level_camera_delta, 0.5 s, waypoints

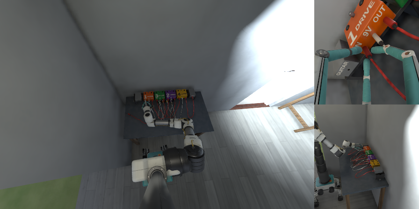R -137 1081 613, -18 48 86, 11 88 -46, 23, tips 0 -18 200, 15 9 199, -16 9 199. Base. Camera 1188, 0 88 47, 100 0 0

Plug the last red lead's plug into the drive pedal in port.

R473477463493485496502t500501500i502500501m499500500
